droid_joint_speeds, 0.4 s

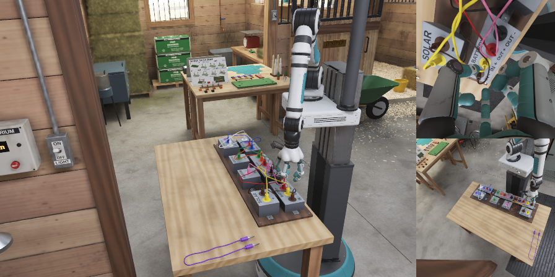R joints -63 33 132 1 15 -100, 225 333 139, 0 0 -100, -96 29 0, 45, tips 0 -31 146, 26 -8 108, 18 25 147, -18 24 146, -26 -8 108. Torso joints 882. Base. Camera 576 1509 891, 0 -91 -42, -100 2 -5

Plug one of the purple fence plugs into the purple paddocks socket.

[0.00, -0.43, 0.08, -0.01, 0.35, 0.01, 0.72, 0.000, 0.000, 0.000, 0.000, 0.000, 0.000, 0.000, 0.000, 0.000, 0.000, 0.000, 0.000, 0.000, 0.000, 0.000, 0.000, 0.000, 0.000, 0.000]
